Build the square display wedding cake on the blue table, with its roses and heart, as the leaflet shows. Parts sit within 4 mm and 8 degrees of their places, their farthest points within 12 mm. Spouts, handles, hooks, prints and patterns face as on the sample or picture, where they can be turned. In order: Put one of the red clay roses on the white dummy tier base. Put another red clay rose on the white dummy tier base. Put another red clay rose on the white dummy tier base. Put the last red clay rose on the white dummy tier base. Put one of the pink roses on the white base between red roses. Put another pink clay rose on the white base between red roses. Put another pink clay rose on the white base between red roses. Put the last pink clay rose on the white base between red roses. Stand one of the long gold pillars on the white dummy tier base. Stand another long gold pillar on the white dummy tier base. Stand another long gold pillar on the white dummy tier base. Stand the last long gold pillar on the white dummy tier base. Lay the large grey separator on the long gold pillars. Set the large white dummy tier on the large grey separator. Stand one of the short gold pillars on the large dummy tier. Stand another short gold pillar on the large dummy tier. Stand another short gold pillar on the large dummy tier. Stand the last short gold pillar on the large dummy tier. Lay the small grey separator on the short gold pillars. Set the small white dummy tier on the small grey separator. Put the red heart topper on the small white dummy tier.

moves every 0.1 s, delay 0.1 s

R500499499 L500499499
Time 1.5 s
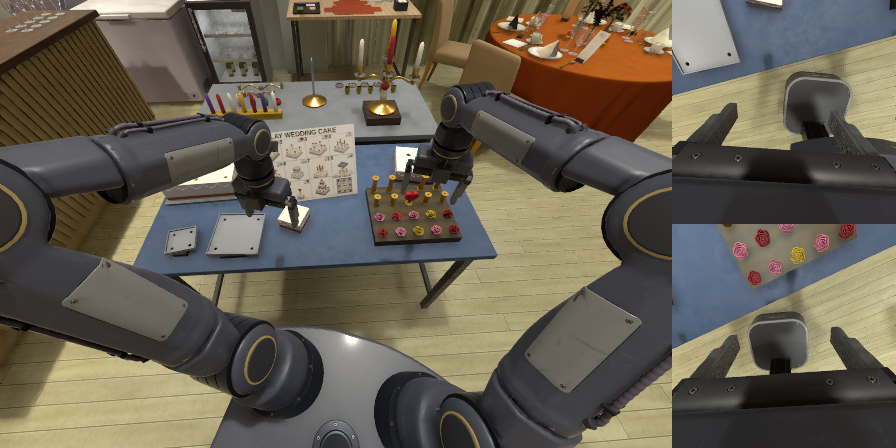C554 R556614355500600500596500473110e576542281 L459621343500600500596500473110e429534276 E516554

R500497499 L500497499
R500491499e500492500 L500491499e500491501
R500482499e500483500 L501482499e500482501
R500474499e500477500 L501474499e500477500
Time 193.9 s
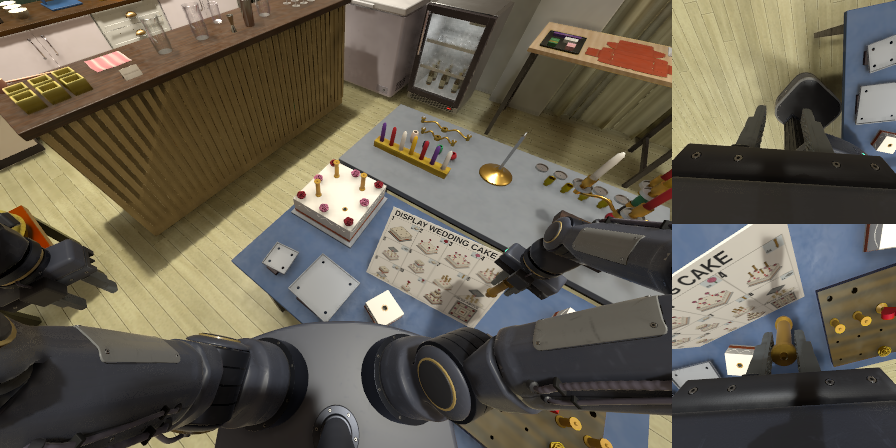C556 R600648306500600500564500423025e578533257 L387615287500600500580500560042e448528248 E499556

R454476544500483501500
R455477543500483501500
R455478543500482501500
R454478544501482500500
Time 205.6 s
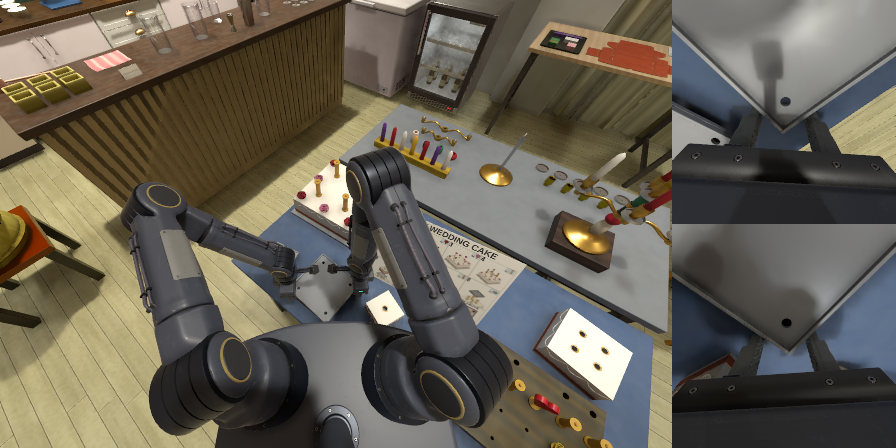C556 R518714326502600500494501600052e517577326 L460714324498600500506500400052e406600326 E499556

R501500499500500500497
L501499499500500500497
R501499500500500500497
L501500499500500500497
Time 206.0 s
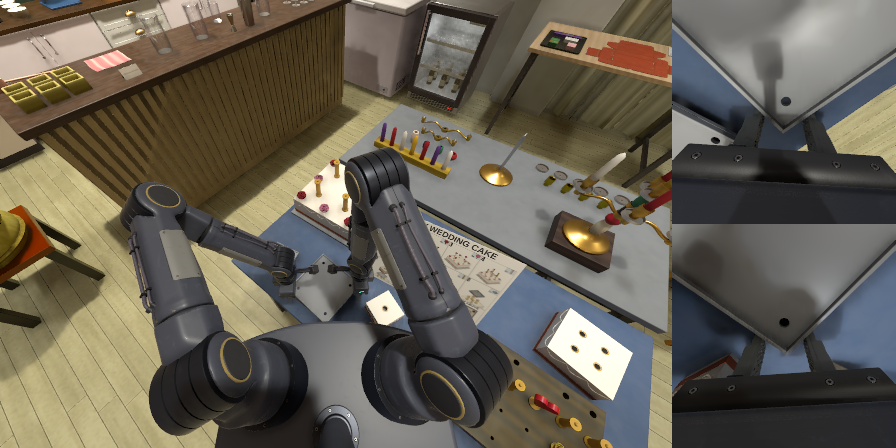C556 R518714326502600500495500600046e516577326 L460714324498600500506500400046e406599326 E499556

R500499499500500500497
R499500499 L501500500500500500497
R499500499500500500497
L502499500500500500497
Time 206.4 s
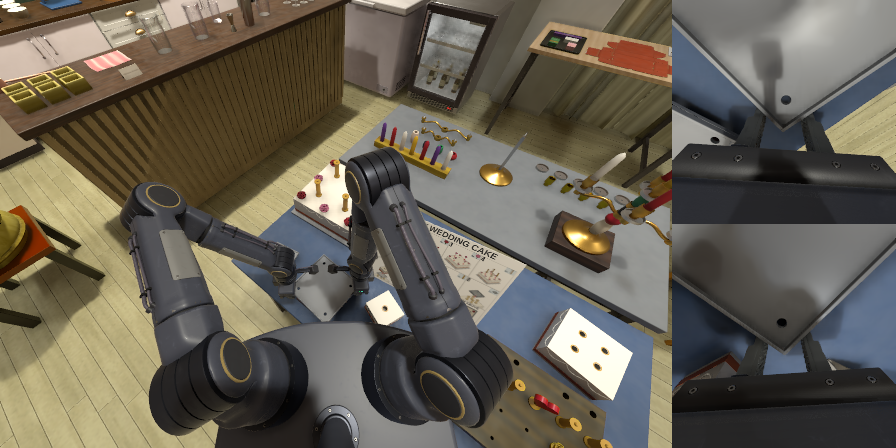C556 R518714327502600500495500600040e516577326 L459714324498600499506499400042e406599326 E499556

R498499500500500501497
L502500499501500500497
R498500500501500501497
R498500499 L503499499500500499497
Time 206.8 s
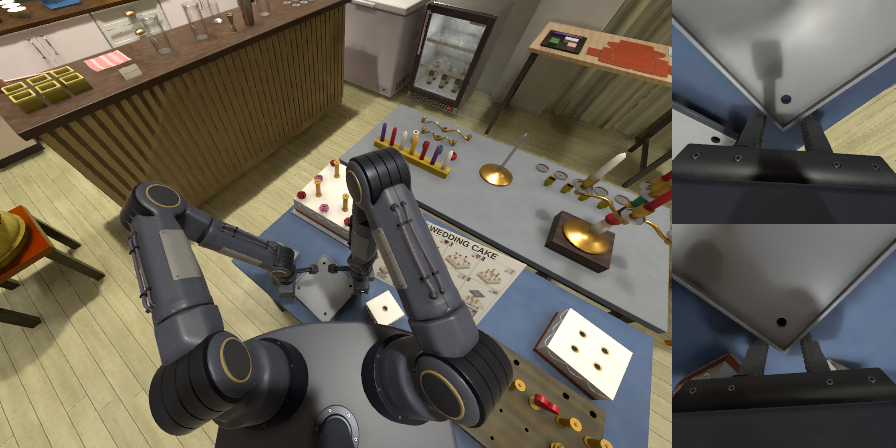C556 R518714327502600500495501600038e517577326 L459714324497600500506500400040e406599326 E499556

hold
R498499499500500500497
L503500499500500500497
hold
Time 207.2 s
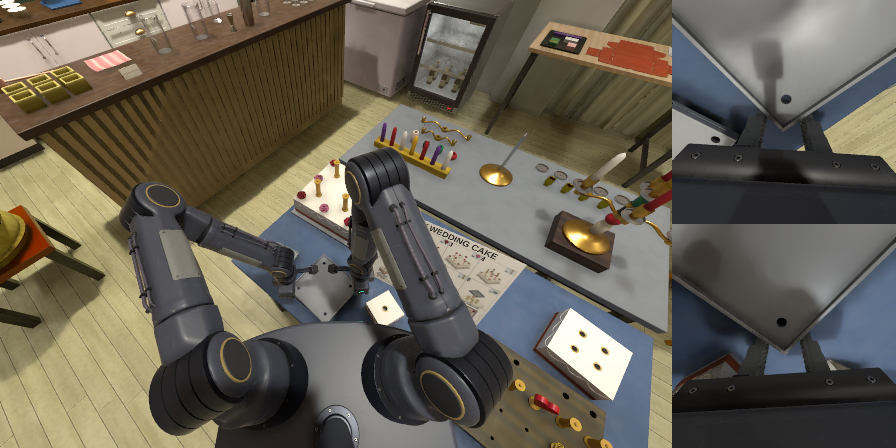C556 R518714326502600500495500600038e516577326 L459714324498600500506500400040e406599326 E499556

R498500500
R498499500 L502499500
R498495500 L502495500
R498491500 L503490500e496495497
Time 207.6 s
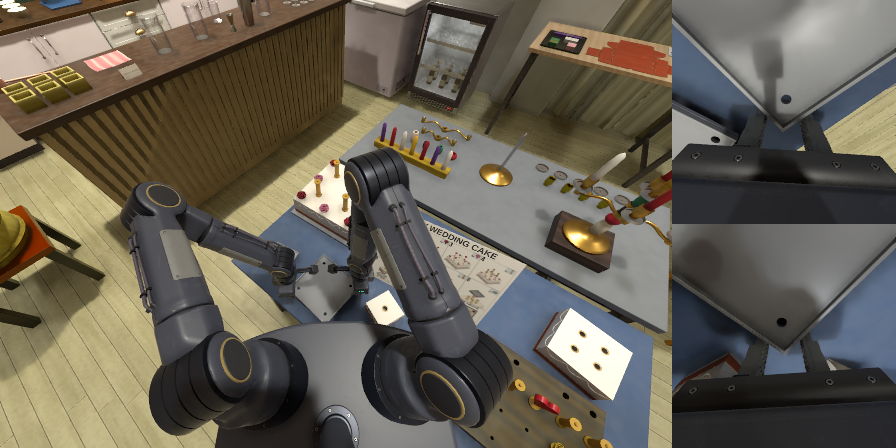C556 R518714327503600500495500600038e516577326 L459714324497600500506500400040e406599326 E499556

R499487502 L503486502e496492496
R499484506 L504484505e499486497
R500477512500499501500 L504477511e502479496
R500471516 L505471516e499475493
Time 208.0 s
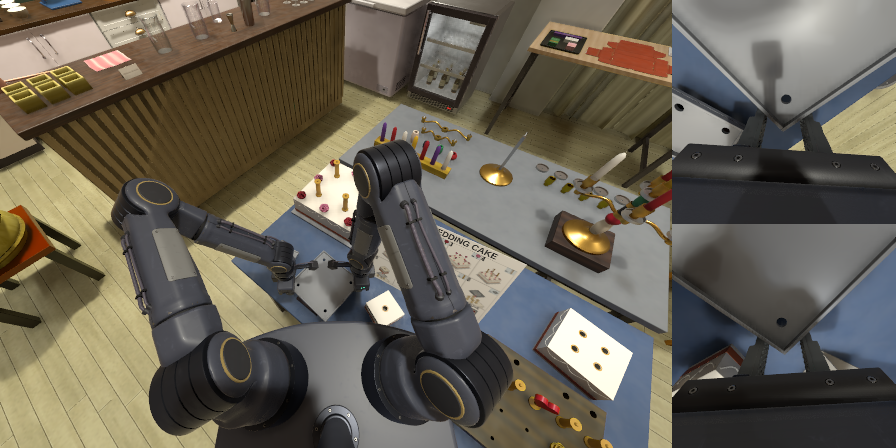C556 R519708328503600500495500600037e520572325 L460708325497600499506500400040e406595324 E499556

R501465522500499501497 L505465521
R501463526500499501500e540475493 L506463524500499499500
R502462530500498501500 L507462527501498499497
R501464531 L507464529
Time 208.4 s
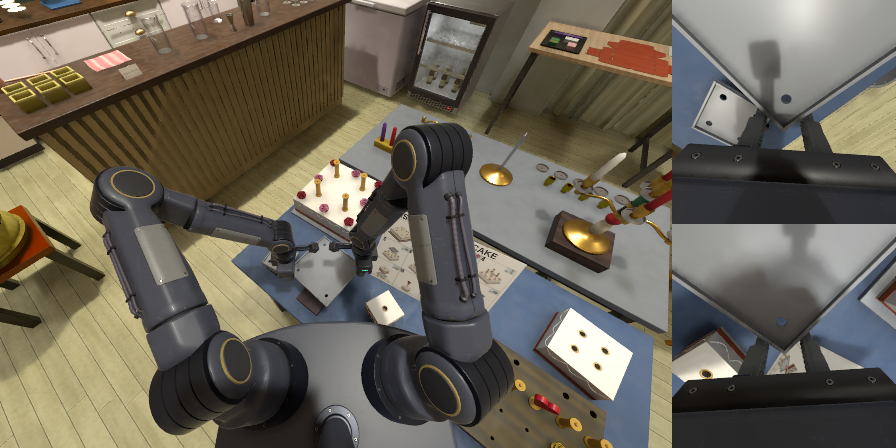C556 R520694338502600500494500600037e534562322 L460694334498600499507499400039e405585321 E498556

R502466533500499501500 L507466530500499499500
R502467535500498501497 L507467532500498499500
R502469536 L507469533e503495499
R502470538500498501500 L507470535501498500500e503498501
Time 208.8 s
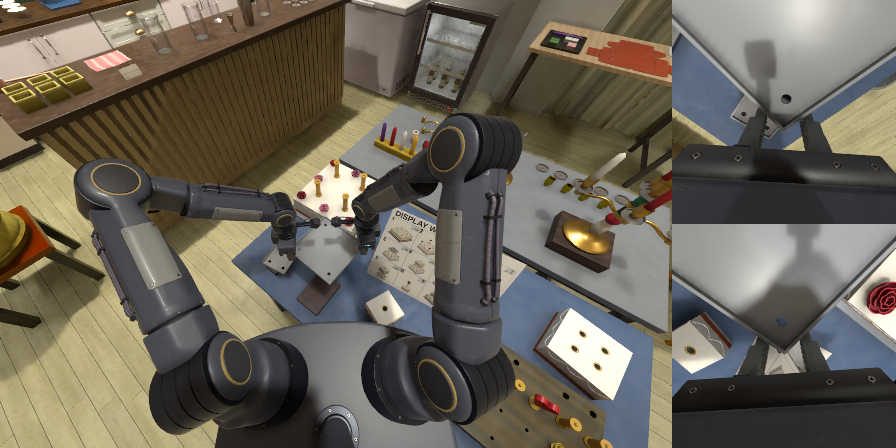C556 R521681352502600500491500600037e546557320 L462681347498600499509499400039e406578318 E499556

R502473538500498501500 L507473536501498500497
R502474540500498501497 L508475537500498499500
R502477540500498500500 L508477537
R502478543500498501500 L508478539500498499500
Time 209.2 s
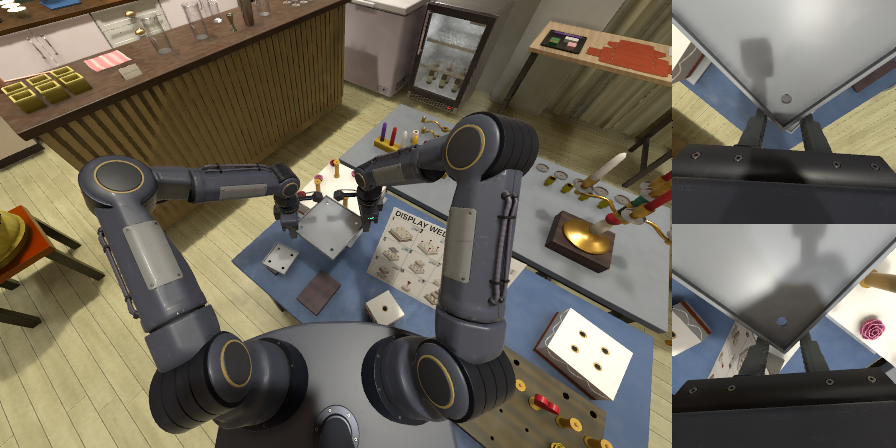C556 R523670368502600500489501599037e552557320 L464671362498600499511499401039e408577319 E499556

R502480543500498501500 L508480540
R503481544501498501497 L509481540501498499497
R502483543501498501500 L508483540501498499500e520513515
R502485541500498501500 L508485538500498500500e522515515
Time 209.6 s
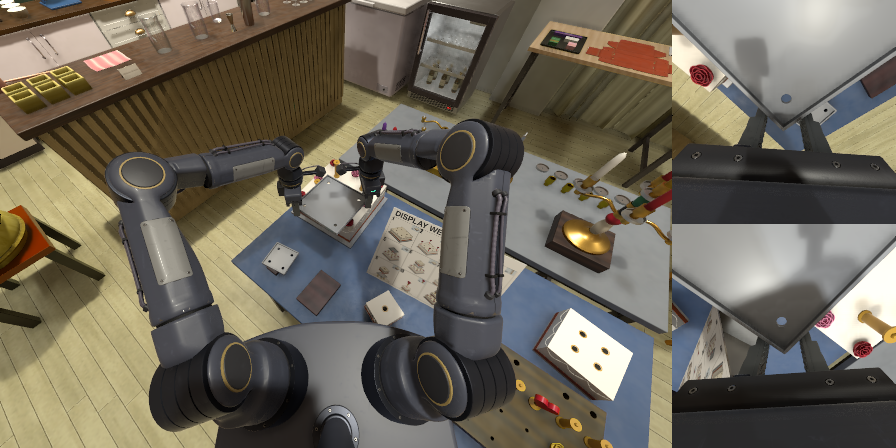C556 R525663386502600500486501599036e553563324 L466663378498600499514499401039e415579323 E499556

R501487537500498500500 L507487534500498500500
R501489530 L507488528
R500491521501499501497 L506491520501499499497
R499494513 L505493513
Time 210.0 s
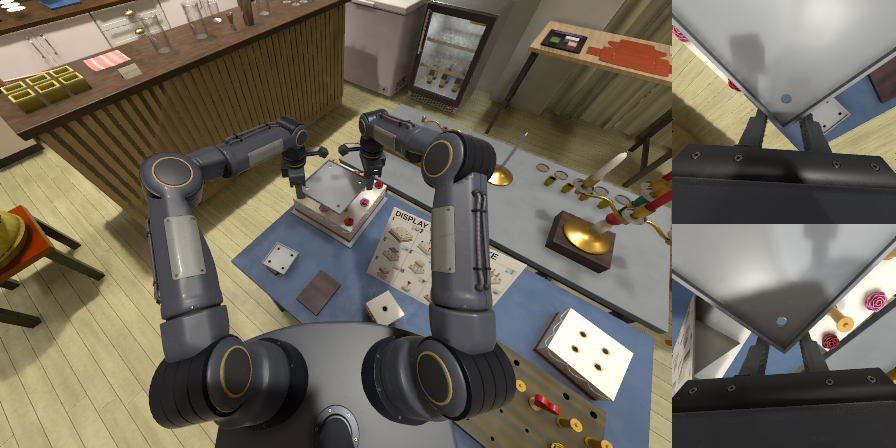C556 R526658400503600499484501599036e550572330 L468658391497600499516499401038e423584328 E499556

R498496506 L504496507
hold
hold
hold
B504498501
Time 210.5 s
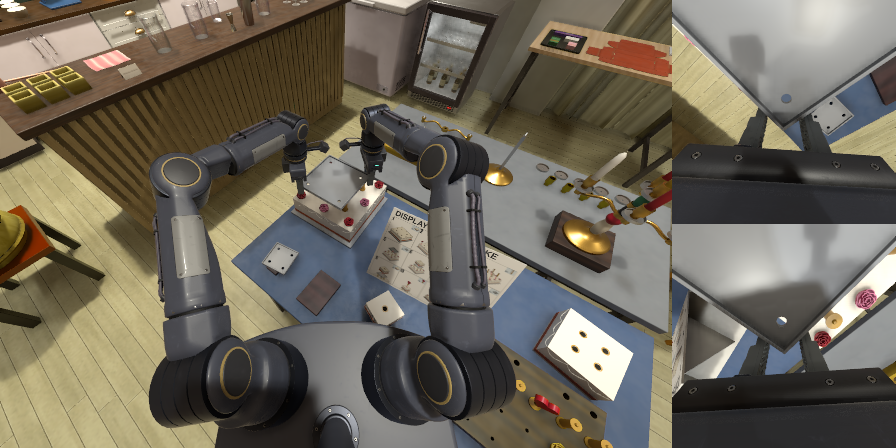C556 R527657403502600500484500599036e550575332 L468657394498600499516500401038e426585330 E499556

B515493501
B530487502
B540483502
B542481503
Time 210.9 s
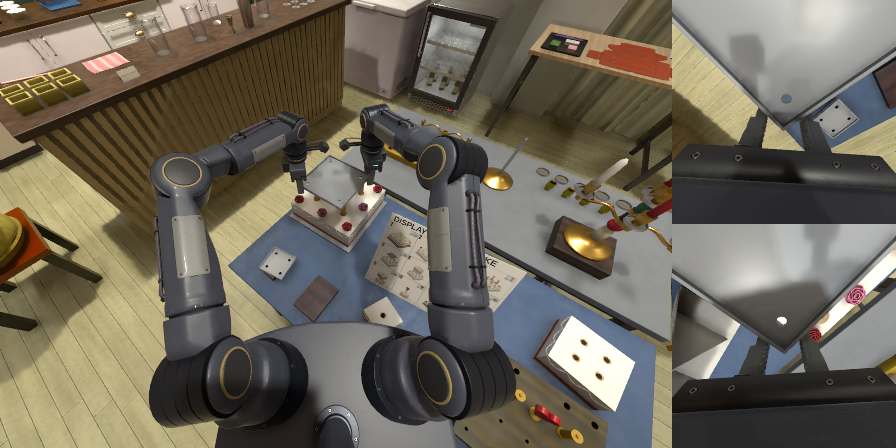C556 R527657404502600500484500599036e549576331 L468657395498600500516500401038e426585329 E499556

B535484502
B521490501
hold
hold
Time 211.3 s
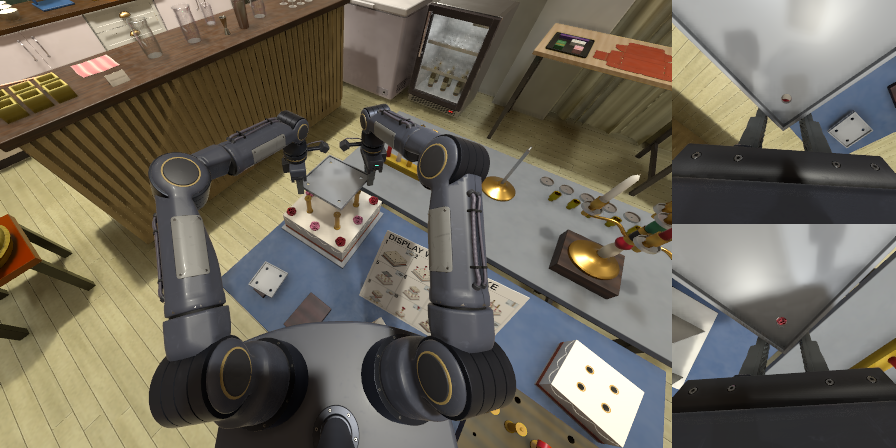C556 R527658402502600500484501599036e549575330 L468658393498600499516499401038e425585328 E498556

hold
hold
hold
hold
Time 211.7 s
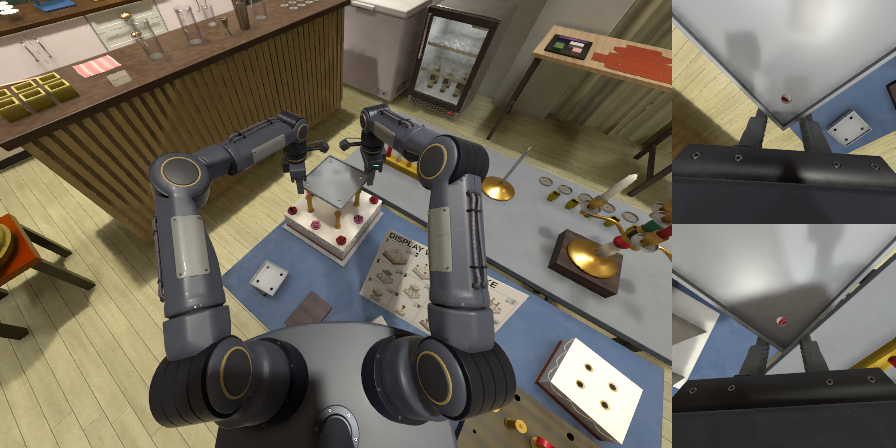C556 R527657403502600500484500599036e550575332 L468657394498600499516500401038e426585330 E499556

hold
hold
R495499498 L501499498
R494499498 L500499498
hold
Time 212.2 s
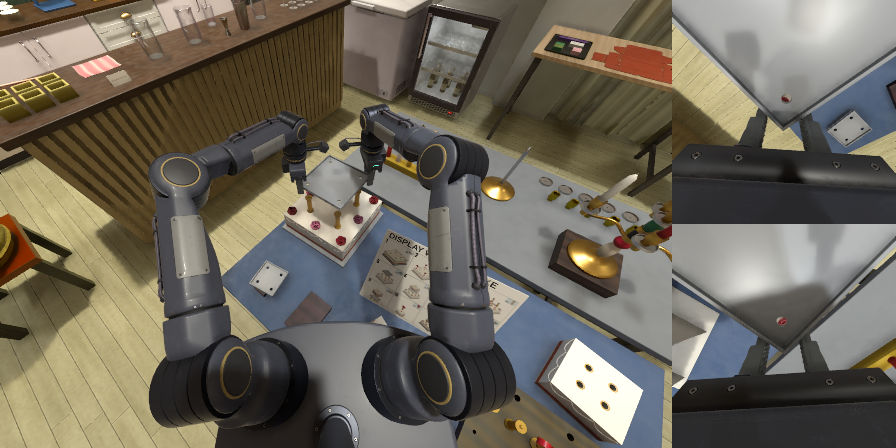C556 R526657403502600500484500599036e549575332 L468657394498600499516500401038e426585330 E499556

hold
hold
R496505498499499500500 L502505498499500499500
R496512498498499500500 L501512498498500499500
R496520498 L502520499
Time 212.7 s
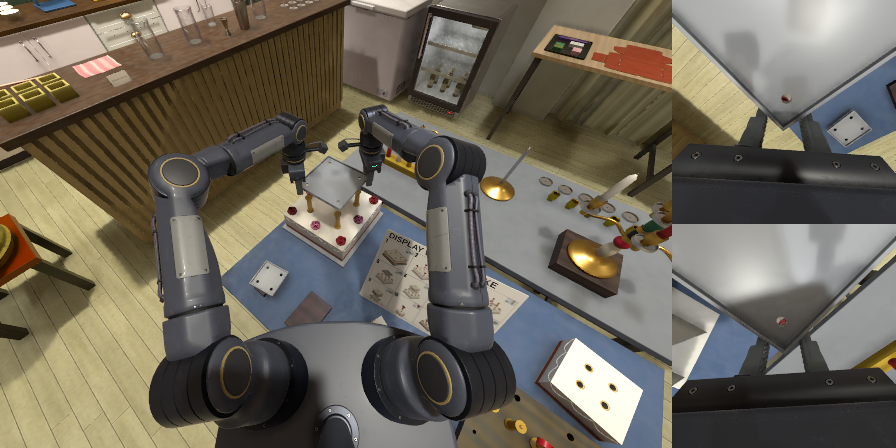C556 R526658403503600499484501599036e549576332 L467659394498600499517499401038e425585330 E498556

R497524498 L503524499
R497524498500500501497 L503524498
R497520498 L502520498
R497514498 L503514499500500499500
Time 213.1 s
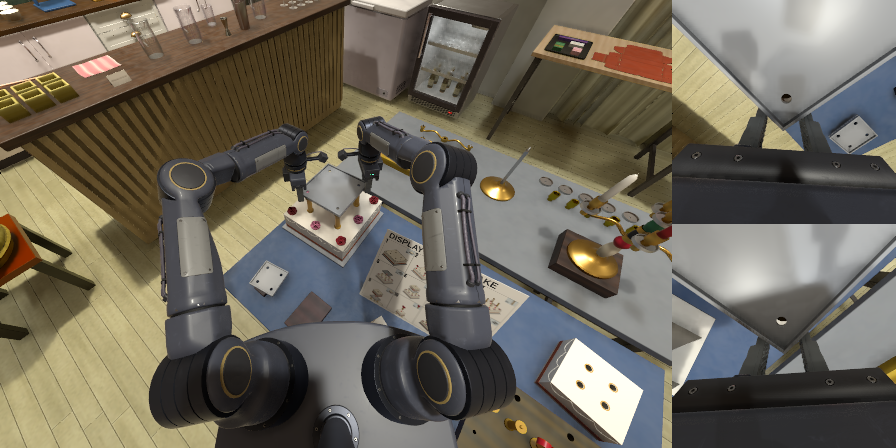C556 R526668403503600498484502599036e548581334 L467668393498600498517498401038e426589331 E499556

R497510498 L503510499500500499497
R497507498 L503507499
R497505498 L503505499
R497504498 L503504499
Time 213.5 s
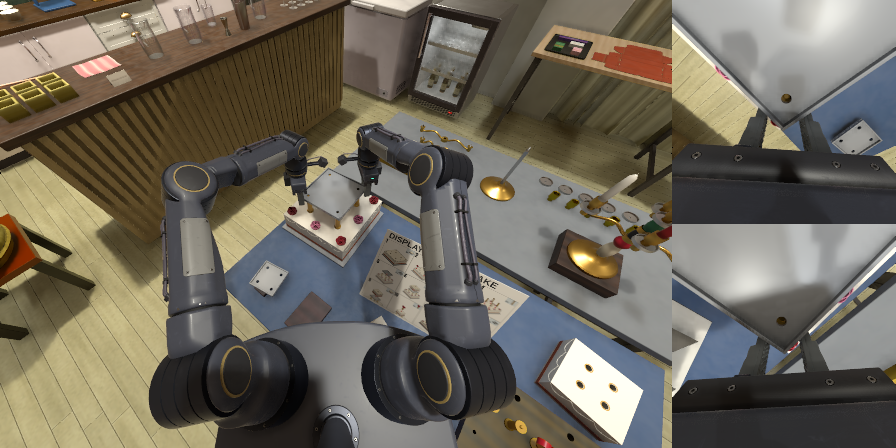C556 R526672403503600498484502599036e548583335 L467672394499600497517498401038e426592332 E499556

R497504498 L503503499
hold
L503501498
R497501498499499500500
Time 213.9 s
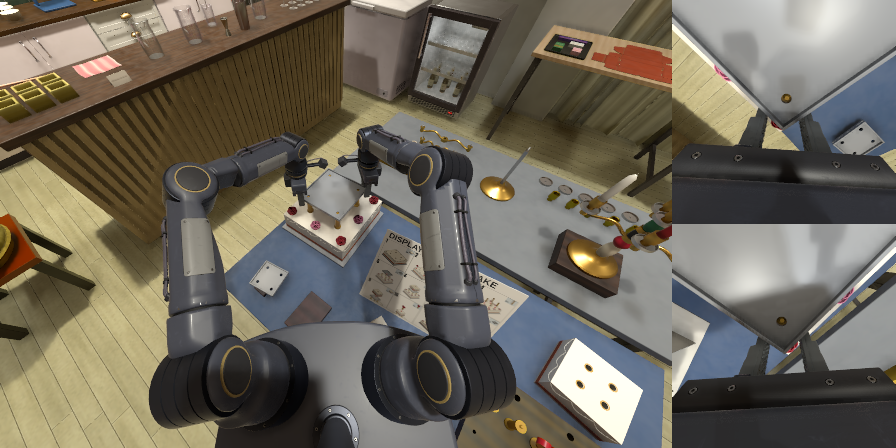C556 R526673404502600499484501599036e548584336 L467673394499600498517498401038e426592332 E499556

hold
hold
R497501497499500501503 L502501498499500500503
hold
R497501497499500500531 L502500498499500500528
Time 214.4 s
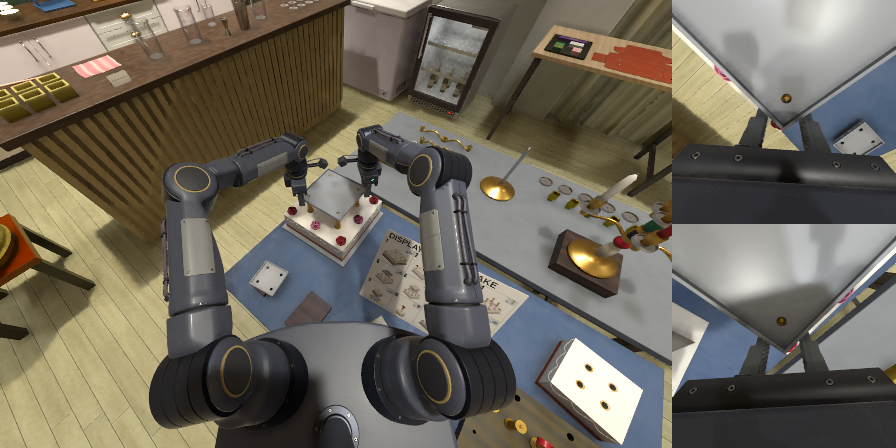C556 R526673404503600499483501599036e548584336 L467673394499600498517499401038e426592332 E499556

R500500498 L500500498
R502499498 L497499498
R506495499 L494495498
R505490499 L495491497
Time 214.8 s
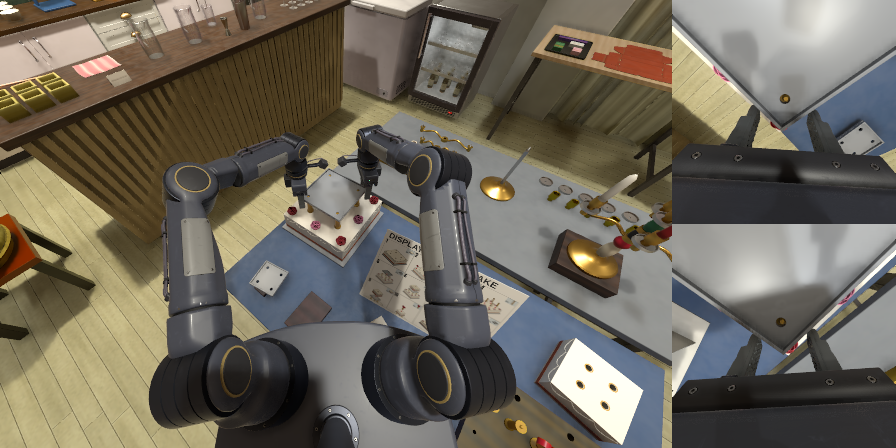C556 R526673403503600498483502599061e548584335 L467674393499600498517498401064e425592332 E499556

R503484499 L498487498500502500500
R502479498 L501484498500504500500e499498499
R506478492500503500500 L508481498500506500500
R513484484501506501500 L513481497501507500500
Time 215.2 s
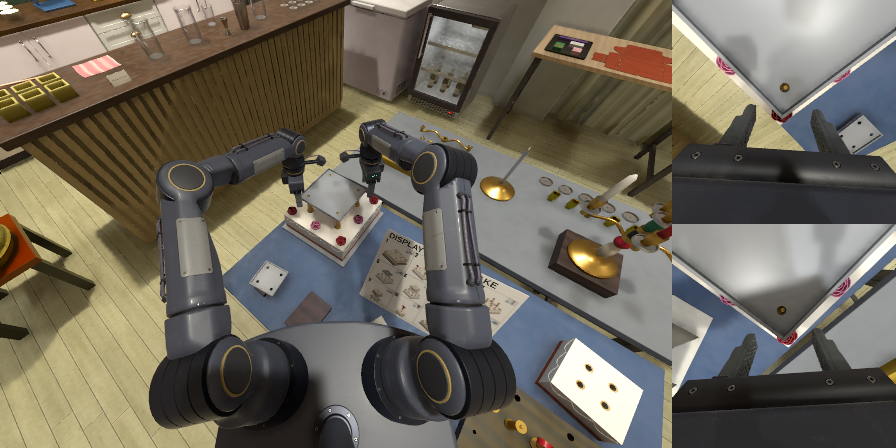C556 R527668403503600498483502599067e549581334 L466669393499600498514498401066e424590331 E499556

R522499477501510501500 L519483497501509500500
R526515472501513500500 L522487496501509500500
R522524475501512500500 L523493497501509500500
R516523481501509500500 L521497497501507500500
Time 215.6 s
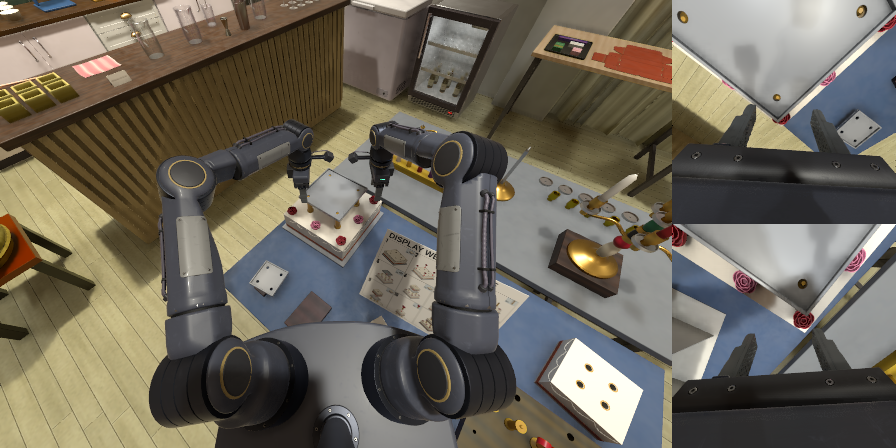C556 R535667395502600499496501600067e556572330 L473662392499600499503499400066e427587331 E499556

R511519487500505500500 L517499497500505500500
R507513491500503500500 L512500497500503500500
R504506495
R501501497
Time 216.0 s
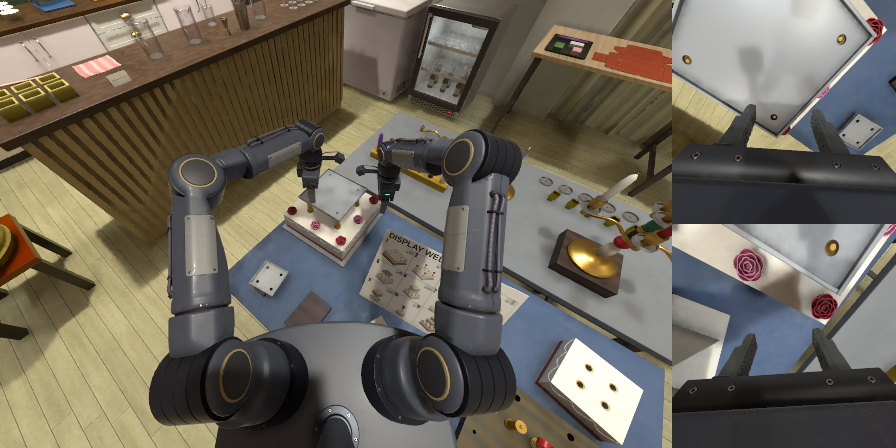C556 R540675390502600500506500600067e559571329 L480662392498600499495499400066e432587332 E499556

L500499499
L500499499
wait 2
B500498497
B499491489
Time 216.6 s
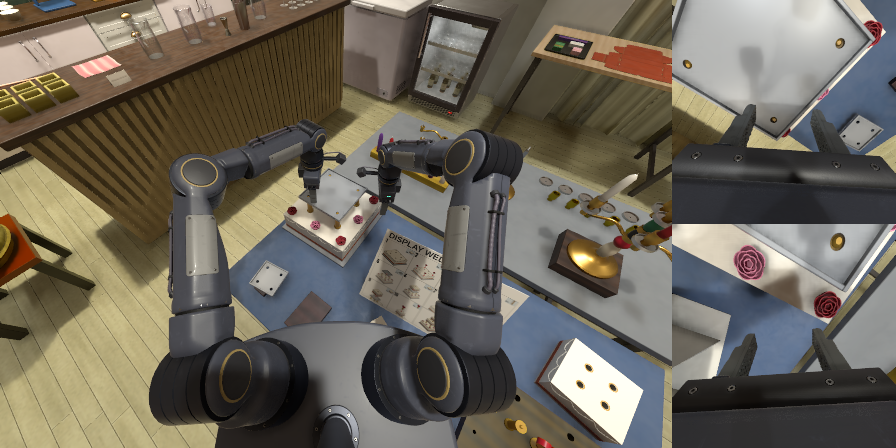C556 R540676389502600500506500600067e559571329 L480662392498600499494499400066e432587332 E499556

B497481476
B495470463
B493461451
B491454442
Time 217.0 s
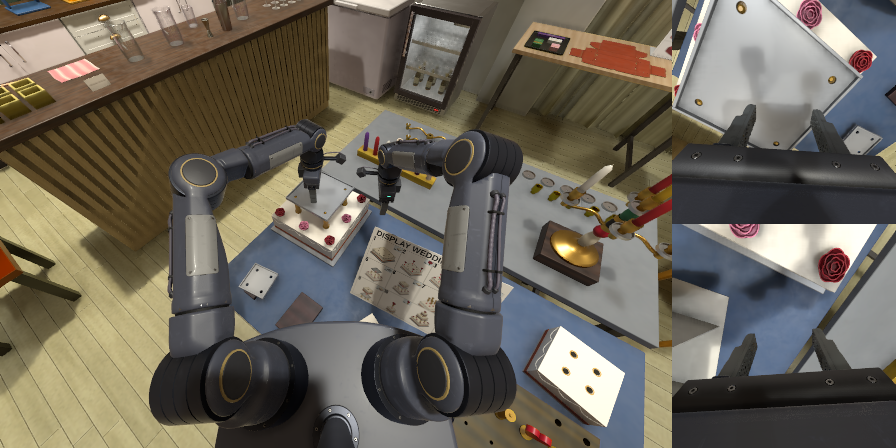C556 R541675389502600500506500600067e560570328 L481662391499600499495499400066e433587332 E499556

B489448433
B488442425
B487439422
B487438420
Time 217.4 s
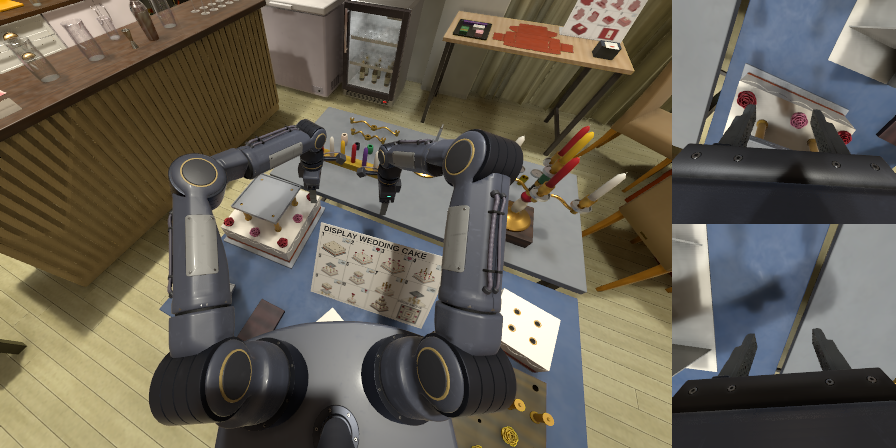C556 R541675389502600500506500600067e560570328 L480662391499600499494499400066e432587332 E499556

B487438421
B487439422
B487442426
B489449433
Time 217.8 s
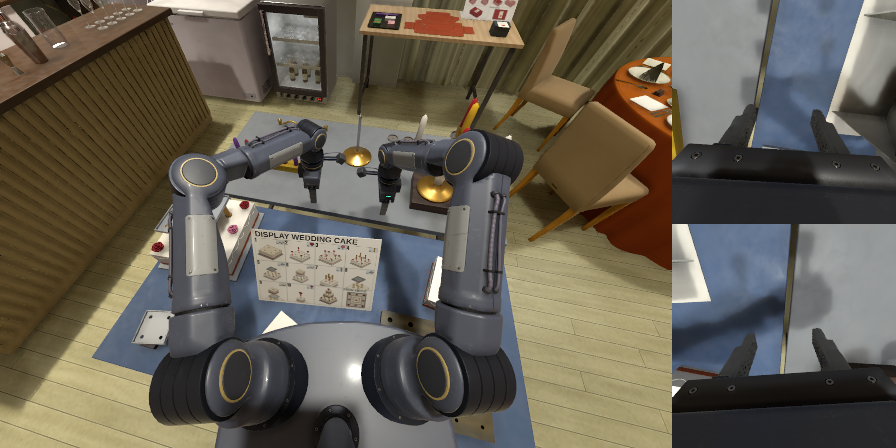C556 R540676389502600500506500600067e559570328 L480662391498600499494499400066e432587332 E499556

B491456443
B493463452
B495472464
B498482477
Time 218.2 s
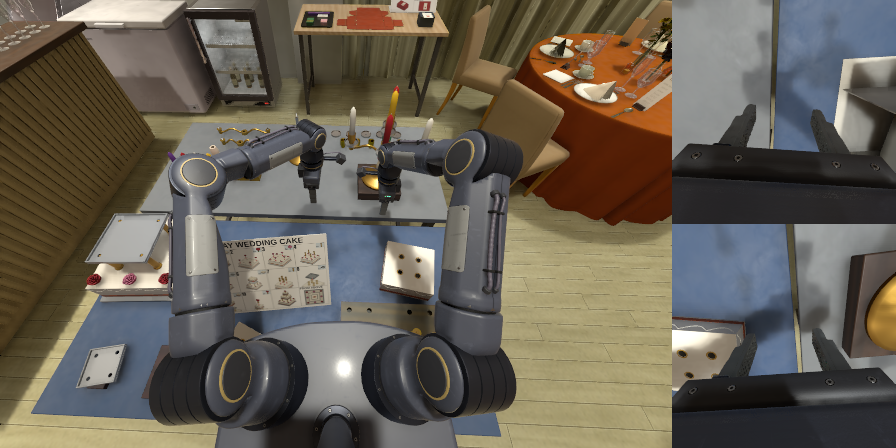C556 R540676389501600500506500600067e558570329 L480662391498600499495499400066e431587332 E498556

hold
hold
hold
hold
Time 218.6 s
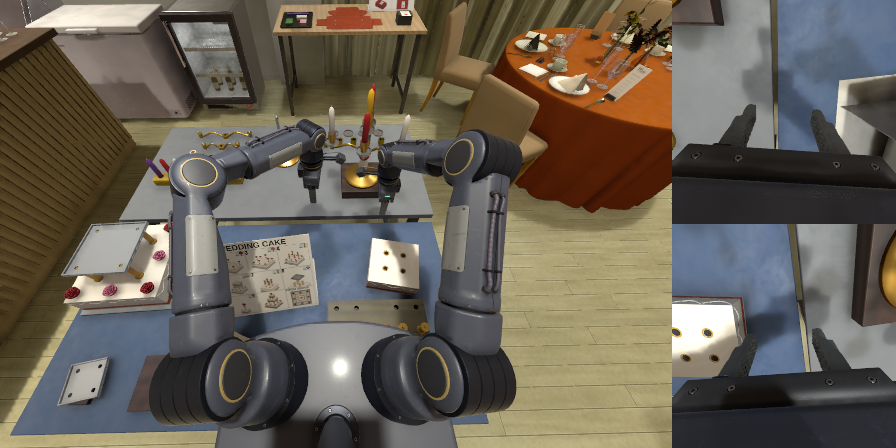C556 R540676389501600500506500600067e558571329 L480662392498600499495499400066e431587332 E498556

hold
hold
hold
hold
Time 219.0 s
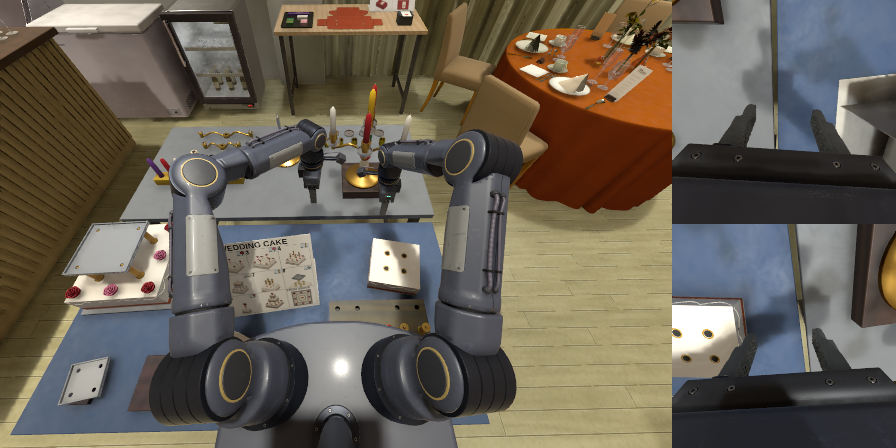C556 R540676389502600500506500600067e559571329 L480662392498600499494499400066e432587332 E498556

R503501492500501500500 L506503496500501500500
R507503483500503500500 L514507493500503500500
R511506473500508500500 L523512490500508500500
R514508466500513500500 L529515487500513500500
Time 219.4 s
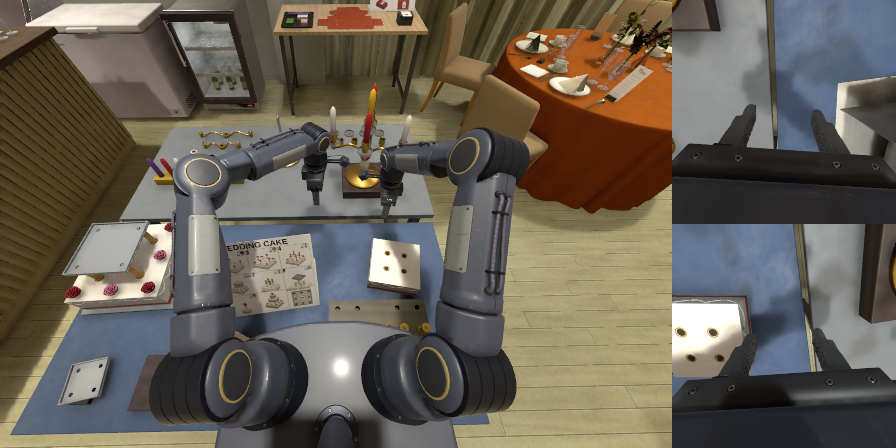C556 R542677385502600500509500600067e560569327 L484664390498600499491499400066e433588333 E499556

R516510460500516500500 L533518486500516500500
R517510456500518500500 L536520484500518500500
R518510456500519500500 L537520484501519500500
R518510457500519500500 L536520484501519500500e522516505
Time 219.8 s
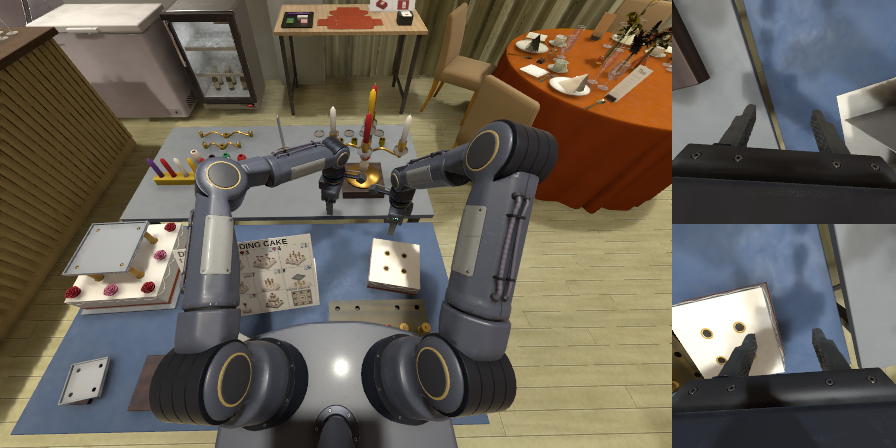C556 R549681369501600500532500595067e563562322 L498672385498600500468499405066e441591335 E499556

R518511456500518500500 L536520484500518499500
R517510457500518500500 L536520485500518499500
R517510456499518500500 L537520485500518500500
R518510456499518500500 L536520484500518500500
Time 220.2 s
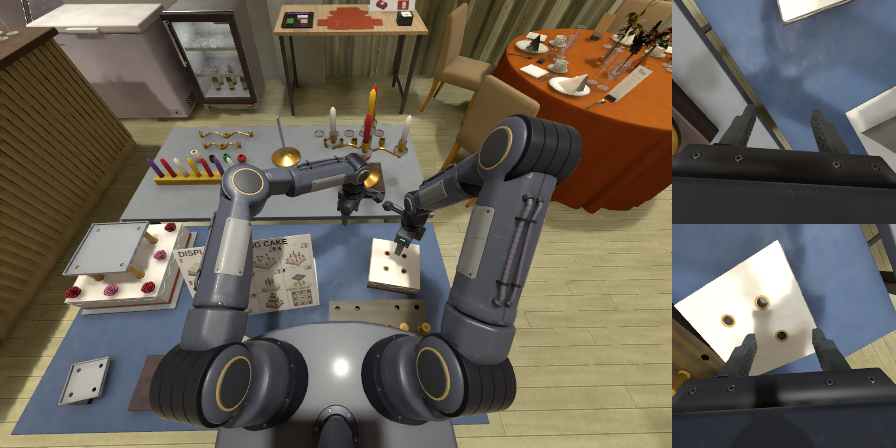C556 R556686351501600499556500583067e564557318 L513681379498600500444499417066e450597336 E499556

R518511457500518499500 L535519485501518500500
R516511458500518499500 L534519485501518499500
R514510463500516500500 L531517487500516500500
R513509468500513500500 L526514489500513500500e522517496
